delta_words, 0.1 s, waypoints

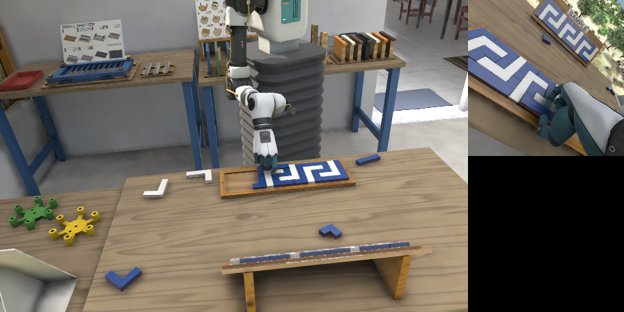R 70 694 1039, 0 100 5, 6 5 -100, 8, tips 19 30 107, 20 62 109, 7 45 63, -10 43 56, -22 42 51. Base. Camera 1536, -4 52 85, 100 8 0

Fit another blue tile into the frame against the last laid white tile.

R up 1 close 8t500504498i500496499m500499501r500499500l501500500 B501500500
